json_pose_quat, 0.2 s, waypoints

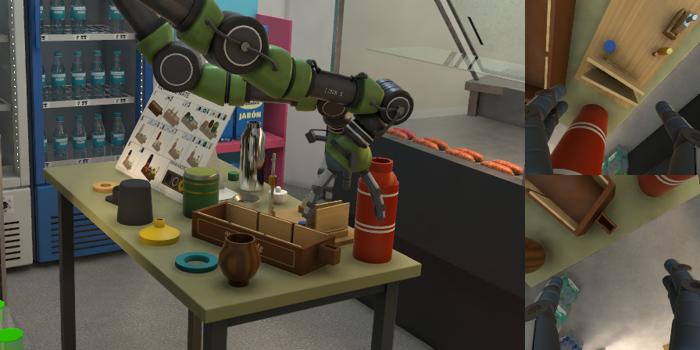R 630 -57 161, 0 0 -100, 100 0 0, 126, tips 0 -75 146, 12 74 147, -12 74 147. L 676 215 124, -4 -4 -100, 59 81 -6, 115, tips 0 66 146, 12 -66 146, -12 -66 146. Base. Camera 250 -1534 666, 14 95 -28, 99 -13 5
{"right": {"position": [0.630, -0.057, 0.161], "rotation": [0.001, -0.707, -0.707, 0.001], "gripper": 0.126, "thumb": [0.000, -0.075, 0.146], "index": [0.012, 0.074, 0.147], "middle": [-0.012, 0.074, 0.147]}, "left": {"position": [0.676, 0.215, 0.124], "rotation": [0.010, -0.309, -0.950, 0.027], "gripper": 0.115, "thumb": [0.000, 0.066, 0.146], "index": [0.012, -0.066, 0.146], "middle": [-0.012, -0.066, 0.146]}, "base": [0.000, 0.000, 0.000]}

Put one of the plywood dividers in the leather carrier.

{"right": {"position": [0.629, -0.057, 0.162], "rotation": [0.000, -0.707, -0.707, 0.001]}, "left": {"position": [0.675, 0.207, 0.118], "rotation": [0.004, -0.395, -0.919, 0.009], "thumb": [0.000, 0.066, 0.145], "index": [0.012, -0.065, 0.146], "middle": [-0.012, -0.065, 0.146]}, "base": [0.000, 0.001, 0.000]}
